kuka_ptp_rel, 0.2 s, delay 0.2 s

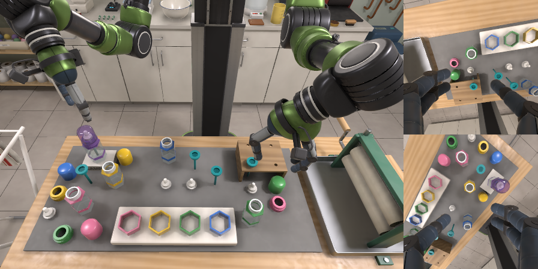R joints 24 27 106 37 -108 136, 574 -371 362, 0 0 -100, -77 -64 0, 62, tips 0 -40 145, 12 39 146, -12 39 146. L joints -6 48 62 43 -110 97, 701 89 332, 0 0 -100, -25 -97 0, 61, tips 0 40 145, 12 -39 146, -12 -39 146. Torso joints 816. Base. Camera 987 -82 734, -66 1 -75, 0 100 2

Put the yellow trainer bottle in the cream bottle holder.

R: PTP_REL {A1 -0.08, A2 -0.78, A3 2.36, A4 0.15, A5 -0.90, A6 0.77}
R: GRIP(62.0)
L: PTP_REL {A1 0.32, A2 -1.62, A3 3.83, A4 0.61, A5 -1.52, A6 1.09}
L: GRIP(61.6)
SET_base({forward 1.0, left -0.6, turn_left 0.00})
